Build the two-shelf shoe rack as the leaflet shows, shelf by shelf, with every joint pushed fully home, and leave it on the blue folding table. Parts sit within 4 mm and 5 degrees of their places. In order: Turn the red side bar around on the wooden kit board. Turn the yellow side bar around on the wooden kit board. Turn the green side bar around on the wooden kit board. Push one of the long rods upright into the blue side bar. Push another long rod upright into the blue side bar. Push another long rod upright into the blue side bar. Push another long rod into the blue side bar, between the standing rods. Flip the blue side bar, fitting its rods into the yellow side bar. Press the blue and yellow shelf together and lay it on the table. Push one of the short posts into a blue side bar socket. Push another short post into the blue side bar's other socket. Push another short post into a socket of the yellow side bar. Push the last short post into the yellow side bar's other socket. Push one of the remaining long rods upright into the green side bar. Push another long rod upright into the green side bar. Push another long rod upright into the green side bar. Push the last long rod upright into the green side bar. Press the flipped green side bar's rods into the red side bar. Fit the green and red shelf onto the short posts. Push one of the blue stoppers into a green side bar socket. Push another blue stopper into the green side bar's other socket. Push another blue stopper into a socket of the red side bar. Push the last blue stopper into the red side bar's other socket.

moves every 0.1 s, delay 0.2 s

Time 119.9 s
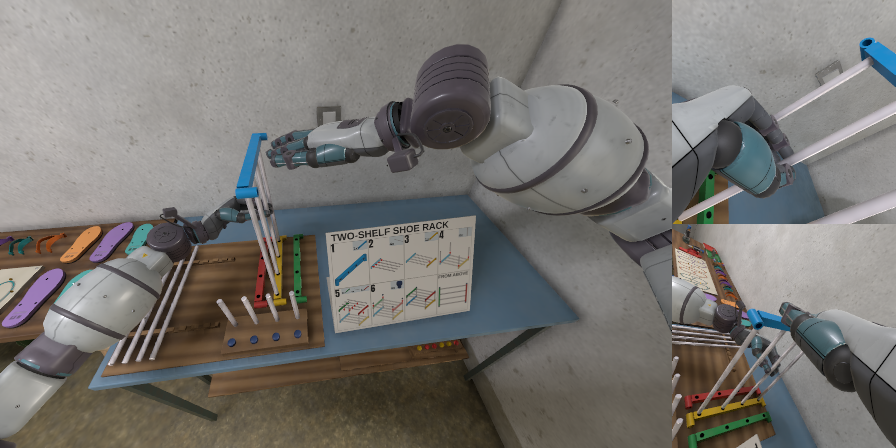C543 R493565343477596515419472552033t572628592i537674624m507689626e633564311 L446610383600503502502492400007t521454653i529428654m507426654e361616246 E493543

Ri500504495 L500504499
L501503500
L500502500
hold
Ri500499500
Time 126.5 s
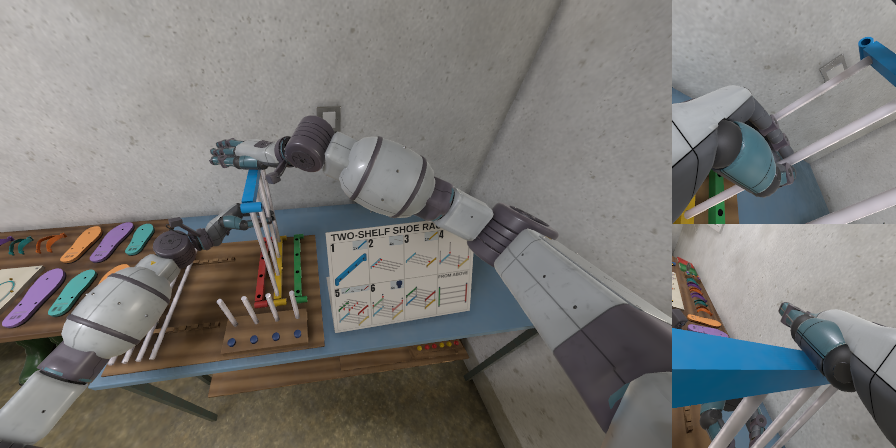C543 R443587385463590523425456549034t572628592i537675623m507689626e589585330 L446617383600504501501495400007t522454653i530428654m507426654e368624245 E493543

R546484501500498498500t500500499i501506493
R552489502499497498500t501500500e544482487
R553491503499497498500t498501500e544481484 L501499500
R553492503498497497500 L500497500
R553491503498497497500t499500500i500500499 L500491500
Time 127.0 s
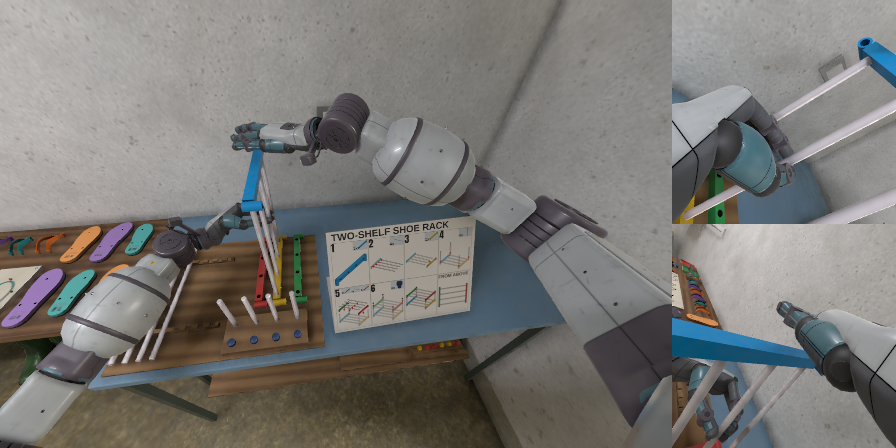C543 R464577386463590523422457546034t574627592i537675623m507689626e609576325 L446616383600504501501496400007t522454653i530428654m507426654e367623245 E493543

R553492503498498497500 L500484500
R553492502498498497500i500499500 L501476501
R553492502497497496500i500504494 L504471504499501503500
R553492503497497496500e530485479 L509466508499503507500
R553491504498498497500e529485479 L514460513498505511500
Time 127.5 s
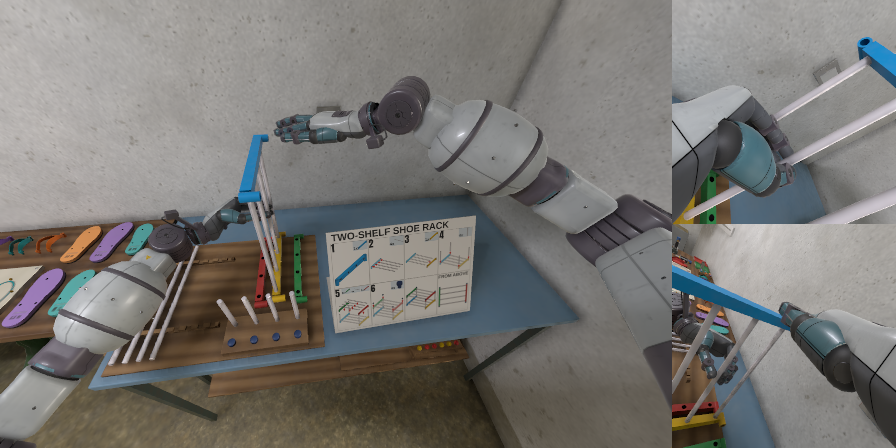C543 R493572387467592519418462543032t573628592i537672627m507689626e628569314 L447608383600505501501495400007t522454653i530428654m507426654e363618248 E493543

R554491504498498497500e527488478 L519457516498507515500e488459542
R554493503497497497500i500499500e523490479 L522456518498507517500e499466547
R553491503498497497500i501503495 L523454520498507517500e506464550
R553492502498498497500 L523456520498507517500
R553491502498498497500 L523454519498507517500t505479492i500512496
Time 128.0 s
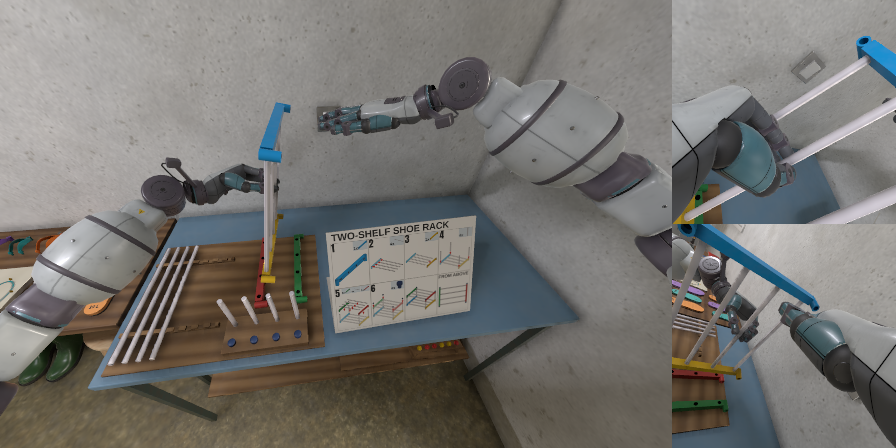C543 R522568388471595515414467539032t573628592i537672626m507689626e643562301 L456586391595528490492492401007t522454653i530428654m507426654e360598270 E493543

R553492503498497496500 L524456518498507518500
R552492503498497496500 L527459518498506518500
R552491503498498497500i500499500 L533467517497506518500
R553492503498498497500i500504495e512489486 L540477514497505518500
R554492502498498496500 L547485511497504518500
